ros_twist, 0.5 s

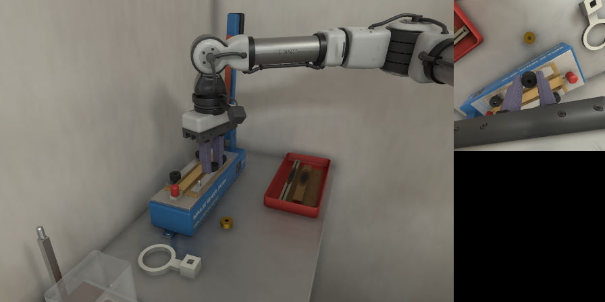R 763 30 130, 0 0 -100, -7 100 0, 24. Base. Camera 345 405 428, 64 -64 -43, -71 -71 0

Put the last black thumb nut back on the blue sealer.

twist: {linear: {x: 0.032, y: 0.036, z: -0.032}, angular: {x: 0.00, y: 0.00, z: 0.84}}
gripper: {position: 0.013}
cmd_vel: {linear: {x: 0.000, y: 0.000}, angular: {z: 0.000}}
